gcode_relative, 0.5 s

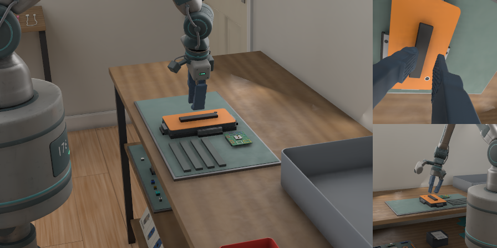R 477 285 89, -9 25 -97, -29 92 26, 27. Base. Camera 574 -1356 706, -7 92 -39, 100 6 -4

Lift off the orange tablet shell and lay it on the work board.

G91 G1 X3.3 Y-2.2 Z-0.9 A0.2 B-0.1 C0.6 S26.9
